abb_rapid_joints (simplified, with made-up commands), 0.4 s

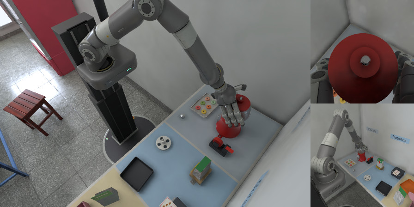R joints -29 49 1 98 19 -2 72, 692 359 199, 50 28 -82, 49 -87 0, 152, tips 0 -93 176, 30 91 178, 0 90 178, -30 91 178. Torso joints 971. Base. Camera 844 -280 1012, -49 37 -79, 70 71 -10
MoveAbsJ [-29.1,48.9,0.7,97.6,19.1,-2.0,71.9], v10, fine, tool0;
g_MoveTo 152.3;
Set_thumb [0.0,-92.8,175.9];
Set_index [30.3,90.9,177.8];
Set_middle [0.0,90.1,178.2];
Set_ring [-30.3,90.6,177.7];
Set_torso [971.2];
Set_base [0.0,0.0,0.0];

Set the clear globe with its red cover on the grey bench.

MoveAbsJ [-29.0,48.8,0.8,97.8,19.1,-2.2,71.9], v10, fine, tool0;
g_MoveTo 140.9;
Set_thumb [0.0,-80.8,175.9];
Set_index [30.3,77.9,177.8];
Set_middle [0.0,78.1,178.2];
Set_ring [-30.3,77.6,177.7];
